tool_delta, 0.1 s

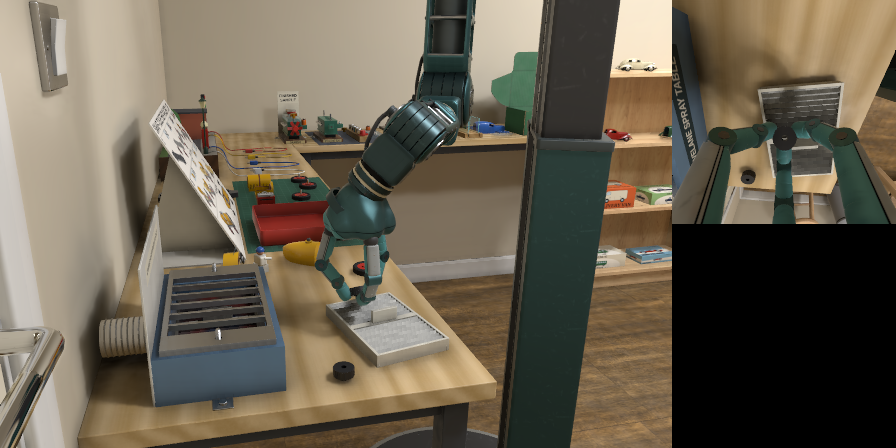R 32 348 766, 0 100 0, 98 0 -18, 17, tips 0 -18 150, 16 9 151, -12 7 149. Base. Camera 401, 0 30 95, 100 0 0

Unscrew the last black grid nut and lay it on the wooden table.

R510457500500500510485t500509496i487492493m508496495
